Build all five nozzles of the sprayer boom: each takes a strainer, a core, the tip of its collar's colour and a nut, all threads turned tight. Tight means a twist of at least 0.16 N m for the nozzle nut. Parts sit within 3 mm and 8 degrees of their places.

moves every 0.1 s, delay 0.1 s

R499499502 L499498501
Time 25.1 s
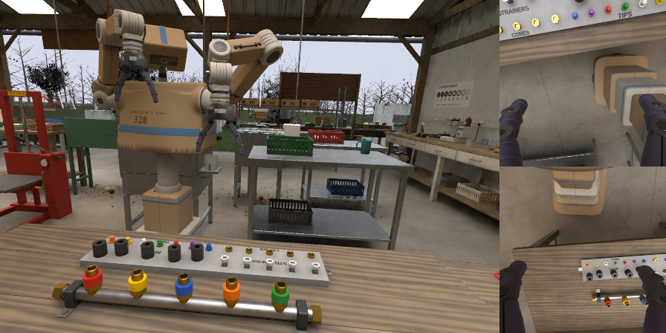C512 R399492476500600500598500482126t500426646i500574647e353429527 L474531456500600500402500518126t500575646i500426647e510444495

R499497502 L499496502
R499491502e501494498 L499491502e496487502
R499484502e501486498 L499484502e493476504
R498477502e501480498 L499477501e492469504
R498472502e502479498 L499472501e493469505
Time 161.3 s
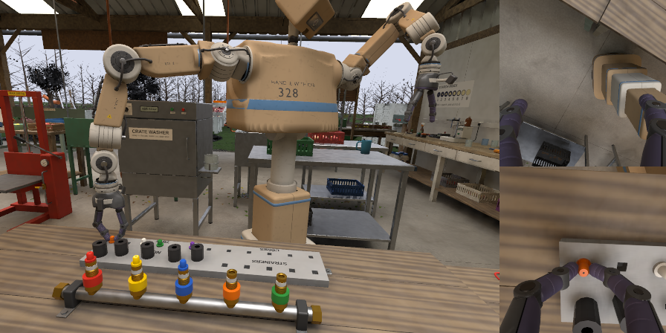C512 R397596424500600500600500494010t500488648i500514648e410471434 L648500478500600500411500455126t500575646i500426647e646406530

Rt500507496i500490495
Ri500491496
R500496501i500491497
R500490501
R505481498
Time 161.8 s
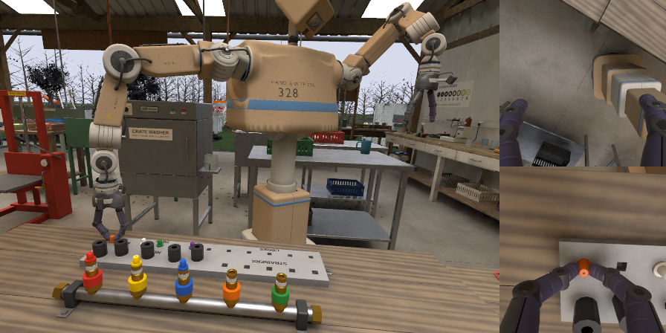C512 R397595423500600500600500494009t500488646i500514647e410471434 L648500478500600500411500455126t500575646i500426647e646406530

R514473493
R525470487
R535471480
R542475476
R546478473
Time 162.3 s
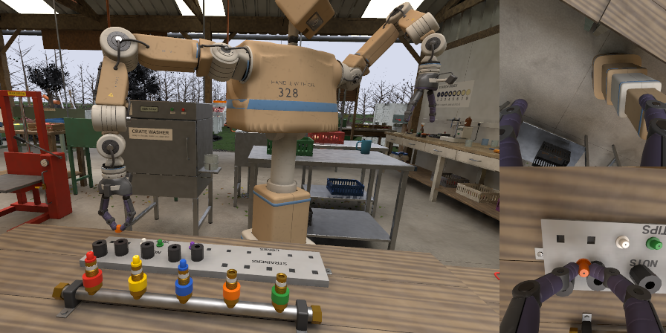C512 R411581415500600500600500494009t500488646i500514647e407461439 L648500478500600500411500455126t500575646i500426647e646406530

R547482473
R547484473
R548486472
R547488473
R549489472
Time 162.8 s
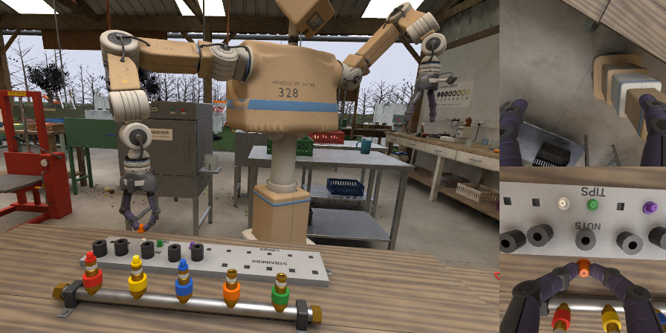C512 R435574399500600500600500494008t500488646i500514647e411466431 L648500478500600500411500455126t500575646i500426647e646406531

R547490473
R548491472e528515468
R549492472
R549492471
R549494472
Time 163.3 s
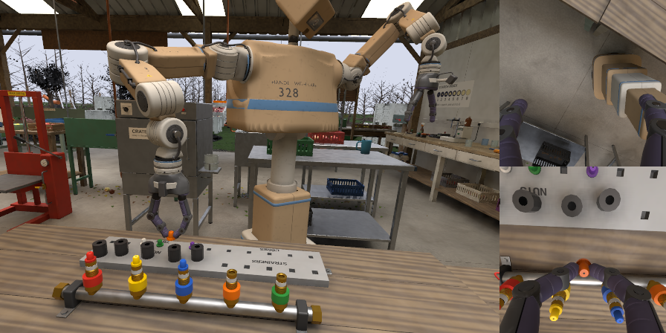C512 R458570385500600500600500494008t500488646i500513647e422472418 L648500478500600500411500455126t500575646i500426647e646406531

R548495473
R549495473
R548496472
R547498473
R541501477
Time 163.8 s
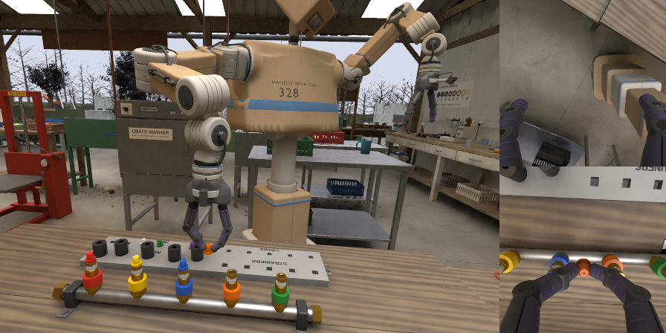C512 R482568369500600501600500494008t500488646i500513647e444478404 L648500478500600500411500455126t500575646i500426647e646406531

R530504483
R517504490
R506502497
hold
hold
